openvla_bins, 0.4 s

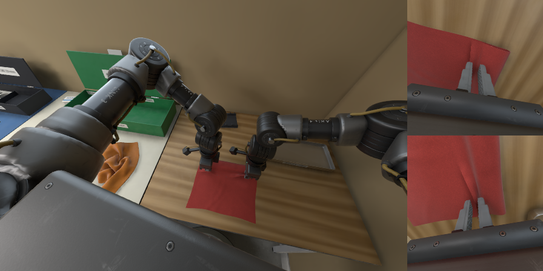R 191 169 635, 0 63 77, 21 -76 62, 13. L 18 141 657, 0 64 77, 21 -76 62, 13. Base. Camera 1434, 0 -63 -77

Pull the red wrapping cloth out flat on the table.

121 153 106 128 128 128 62 121 153 107 128 127 129 62 128 128 128
